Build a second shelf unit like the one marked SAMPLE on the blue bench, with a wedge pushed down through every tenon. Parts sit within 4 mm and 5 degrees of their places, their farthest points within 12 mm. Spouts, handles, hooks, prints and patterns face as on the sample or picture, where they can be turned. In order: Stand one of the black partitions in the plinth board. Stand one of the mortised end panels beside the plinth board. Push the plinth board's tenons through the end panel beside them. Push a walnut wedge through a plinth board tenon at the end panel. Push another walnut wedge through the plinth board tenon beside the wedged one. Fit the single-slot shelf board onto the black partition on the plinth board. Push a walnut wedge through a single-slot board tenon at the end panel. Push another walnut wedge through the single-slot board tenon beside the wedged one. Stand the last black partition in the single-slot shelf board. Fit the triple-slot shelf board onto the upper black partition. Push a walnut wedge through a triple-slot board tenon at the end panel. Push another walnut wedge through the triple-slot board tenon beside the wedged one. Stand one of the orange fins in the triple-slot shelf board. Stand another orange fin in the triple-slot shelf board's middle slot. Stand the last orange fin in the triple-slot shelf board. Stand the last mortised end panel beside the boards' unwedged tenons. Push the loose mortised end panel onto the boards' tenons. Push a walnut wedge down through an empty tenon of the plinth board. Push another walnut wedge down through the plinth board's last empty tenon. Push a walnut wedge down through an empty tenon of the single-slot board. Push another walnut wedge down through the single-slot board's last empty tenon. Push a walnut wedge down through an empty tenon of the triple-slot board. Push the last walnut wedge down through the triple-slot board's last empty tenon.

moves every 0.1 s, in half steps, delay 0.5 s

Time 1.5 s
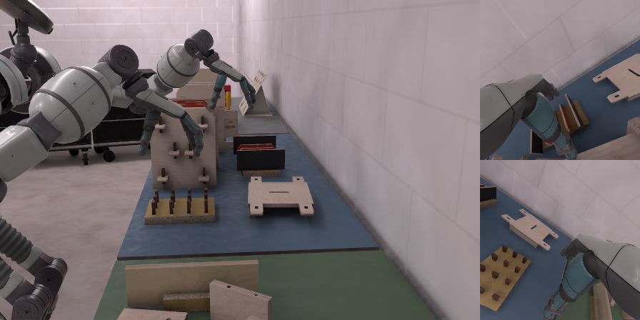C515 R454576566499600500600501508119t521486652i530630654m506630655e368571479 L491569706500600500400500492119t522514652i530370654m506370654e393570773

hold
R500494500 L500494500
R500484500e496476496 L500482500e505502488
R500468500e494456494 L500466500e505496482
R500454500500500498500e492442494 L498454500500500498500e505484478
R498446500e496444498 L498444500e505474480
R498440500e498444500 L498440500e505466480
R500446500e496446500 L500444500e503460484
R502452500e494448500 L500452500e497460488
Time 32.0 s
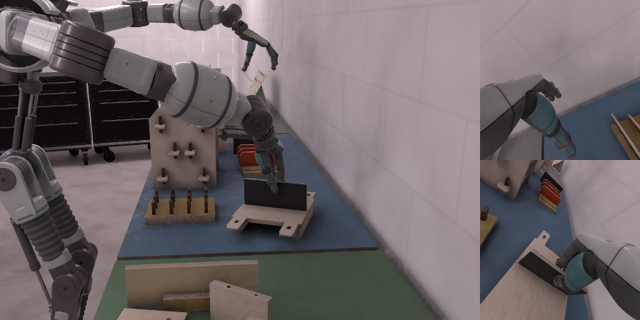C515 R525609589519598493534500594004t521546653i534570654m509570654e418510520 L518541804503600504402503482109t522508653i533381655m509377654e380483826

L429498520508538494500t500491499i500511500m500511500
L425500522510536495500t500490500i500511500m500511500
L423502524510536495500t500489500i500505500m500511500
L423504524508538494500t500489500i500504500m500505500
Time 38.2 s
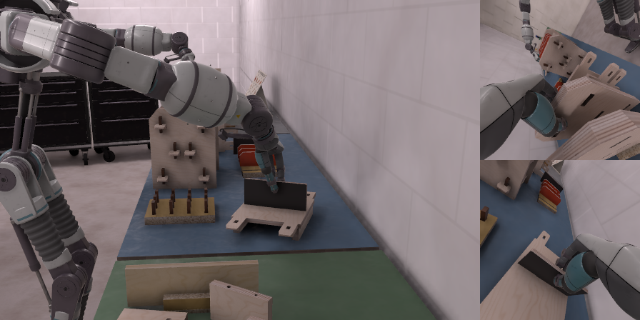C515 R525609589519598493534500594004t522546653i533570654m510570654e418510520 L450566827549587504491500600019t522461653i533421654m510421654e316506836

L515382481500506500500
L522382471502506500500
L530388459500506500500
L539398448500506500500
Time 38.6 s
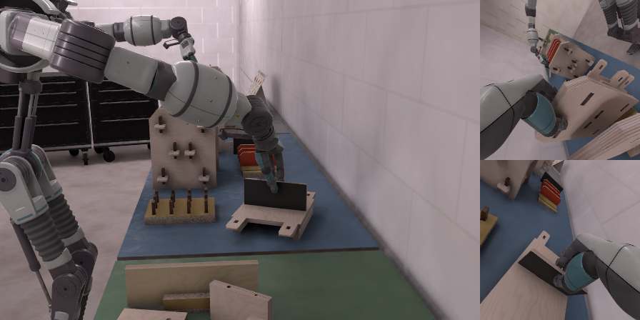C515 R525609589519598493534500594004t522546653i533570654m510570654e418510520 L450548826550587504493500600019t523461653i533421655m510422654e316505836

L549414436500506500500
L560432425500508500500t500478492e568458501
L566452417500508500500e570454500
L571466411500506498500e570456494
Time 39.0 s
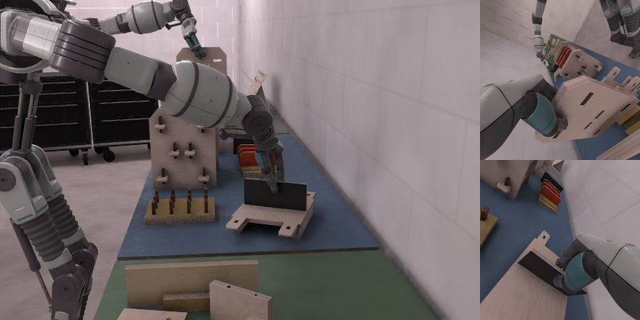C515 R525609589519598493534500594004t522546653i533570654m510570654e418510520 L455523821550587501497500600019t523461653i533421655m510422655e324501837

L569486409500506500500e571464492
L569498407498506498500e571468490
L571510407498506498500e569472487
L571518409500506498500e573472484
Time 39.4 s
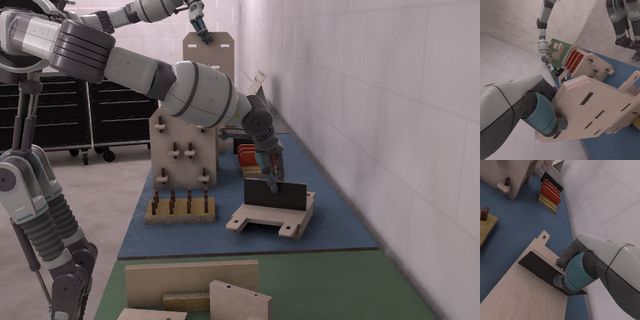C515 R525609589519598493534500594004t522546653i533570654m510570654e418510520 L464510809549587499502500600019t523461653i533421655m510422655e335495837

L569524411t499479493i499511496e573476482
L569528411500504498500e571480480
L567536413500504498500e577484476
L566538415498504498500e575486474
